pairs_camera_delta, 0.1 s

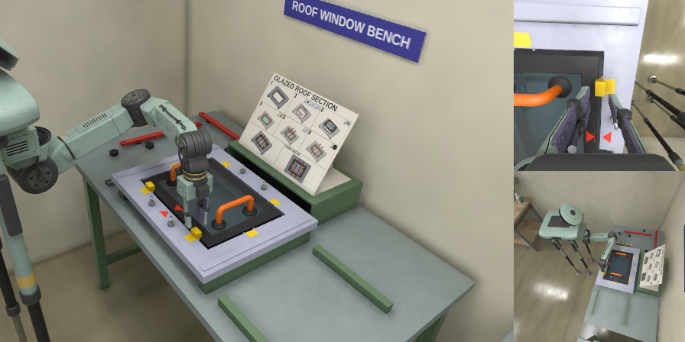R -178 137 1276, -8 84 53, -76 30 -58, 31. Base. Camera 953, 8 -84 -53

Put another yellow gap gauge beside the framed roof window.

position x=-17 y=-37 z=+16 rotation rx=+0.6 ry=-5.9 rz=-3.7 grip=+6 | base forward=+0 left=+0 turn_left=+0.0
